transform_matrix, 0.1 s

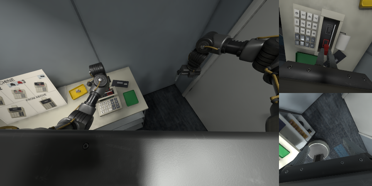R 560 -310 991, 0 0 -100, 0 -100 0, 110. L 521 245 921, 1 0 -100, 92 39 1, 11. Camera 115 1 1604, 48 0 -88, 1 -100 0
right matrix: 1.000 0.000 0.000 0.560 0.000 -1.000 0.001 -0.310 0.000 -0.001 -1.000 0.991; gripper: 0.110
left matrix: -0.388 0.922 0.008 0.521 0.922 0.388 0.002 0.245 -0.001 0.009 -1.000 0.921; gripper: 0.011

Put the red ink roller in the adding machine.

right matrix: 1.000 -0.001 0.000 0.560 -0.001 -1.000 0.001 -0.311 0.000 -0.001 -1.000 0.991
left matrix: -0.387 0.919 0.075 0.520 0.921 0.389 -0.008 0.244 -0.036 0.066 -0.997 0.904; gripper: 0.000
